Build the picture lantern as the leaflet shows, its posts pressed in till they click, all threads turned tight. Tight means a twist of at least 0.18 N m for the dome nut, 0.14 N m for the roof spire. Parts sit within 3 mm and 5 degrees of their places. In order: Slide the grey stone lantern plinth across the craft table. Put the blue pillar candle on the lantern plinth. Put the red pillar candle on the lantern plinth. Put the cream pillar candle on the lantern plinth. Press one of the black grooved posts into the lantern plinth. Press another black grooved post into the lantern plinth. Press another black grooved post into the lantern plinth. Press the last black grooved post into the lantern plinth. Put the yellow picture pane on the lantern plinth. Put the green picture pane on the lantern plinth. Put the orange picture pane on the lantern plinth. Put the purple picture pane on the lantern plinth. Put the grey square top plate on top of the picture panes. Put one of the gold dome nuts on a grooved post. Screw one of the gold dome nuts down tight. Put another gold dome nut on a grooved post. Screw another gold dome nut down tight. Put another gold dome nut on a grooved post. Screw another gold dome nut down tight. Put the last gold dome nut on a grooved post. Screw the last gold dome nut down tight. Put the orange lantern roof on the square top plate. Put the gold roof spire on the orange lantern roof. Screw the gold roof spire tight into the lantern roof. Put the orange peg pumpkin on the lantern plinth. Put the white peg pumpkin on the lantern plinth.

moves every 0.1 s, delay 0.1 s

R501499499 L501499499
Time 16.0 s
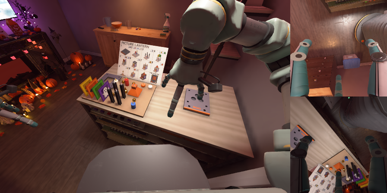C548 R533574314500600500400500499142t500418647i571541647m429541647e601534312 L376594299500600500600500501142t500582647i571459647m429459647e357547232 E498547

B502503500
B507511501
L500499499 B514522503
B520534504
B526544505
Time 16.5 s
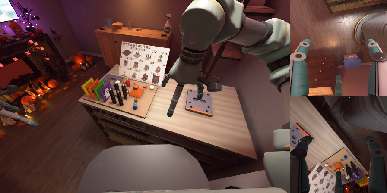C548 R533574315499600500400499499142t500418647i571541647m429541647e600534312 L375593300500600500600500501142t500582647i571459647m429459647e356547233 E498547

B531552506
B535557507
B536559507
B535559507
B533556507
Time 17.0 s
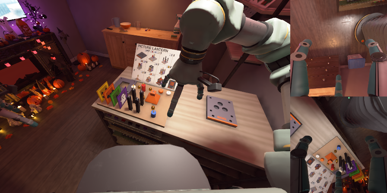C548 R533574314500600500400500499142t500418647i571541647m429541647e604534309 L376595299500600500600500501142t500582647i571459647m429459647e360547231 E498547

B530551506
B526543505
B521533504
B514522503
B507510502
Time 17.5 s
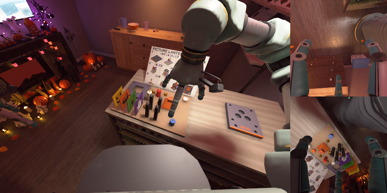C548 R534574314500600500400500499142t500418647i571541647m429541647e604534310 L377595299501600500600499501142t500582647i571459647m429459647e360547231 E498547

hold
hold
hold
hold
hold
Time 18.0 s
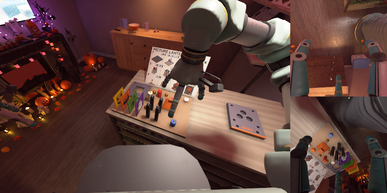C548 R533574314500600500400500499142t500418647i571541647m429541647e600534312 L376594299500600500600500501142t500582647i571459647m429459647e356547233 E498547

hold
hold
hold
hold
hold
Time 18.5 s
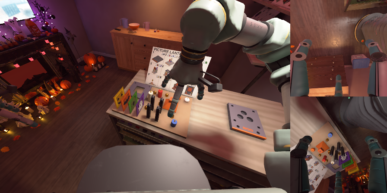C548 R533574314500600500400500499142t500418647i571541647m429541647e601534312 L376594299500600500600500501142t500582647i571459647m429459647e357547232 E498547

hold
hold
R513504501500497500500t500507500i494496500m506496500
R528510504500493500500t500512500i490494500m510494500
R547518508500489500500t500511500i490494500m510494500
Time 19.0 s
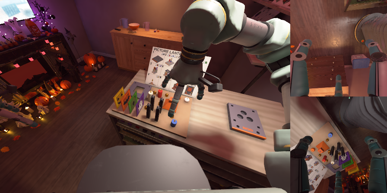C548 R535574314500600500400500498140t500422647i567539647m433539647e601534311 L376594299500600500600500501142t500582647i571459647m429459647e357547232 E498547

R560524510500486500500t500509499i491495499m509495499
R567527512500484500500t500506500i491495500m509495500
R570529512500483500500t500505500i490495500m510495500
R570529513500482500500t500506500i490494500m510494500
R571529513501482500500t500507500i490494500m510494500
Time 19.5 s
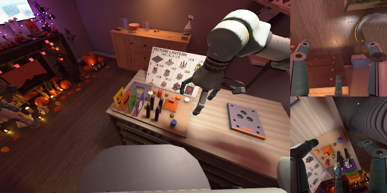C548 R557584319500600499402500479108t500435647i552530647m448530647e620540298 L376594299500600500600500501142t500582647i571459647m429459647e356547232 E498547

R571529513501482500500t500508500i490494500m510494500
R571529513501483500500t500508500i490494500m510494500
R571529513500483500500t500508500i490494500m510494500
R571529513500483499500t500508500i490494500m510494500
R571529513500482499500t500509500i489494500m511494500
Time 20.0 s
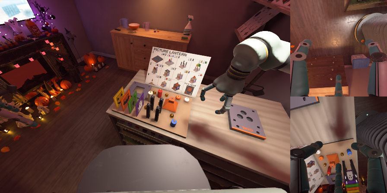C548 R584596324499600499410499457078t500447647i538522647m462522647e635546279 L376594299500600500600500501142t500582647i571459647m429459647e356547232 E498547

R571529513501482499500t500511500i489494500m511494500
R571529513501482500500t500512500i489494500m511494500
R571529513501482500500t500512500i495497500m505497500
R570530513501482499500t500512500i495497500m505497500
R570530513501482499500t500513500
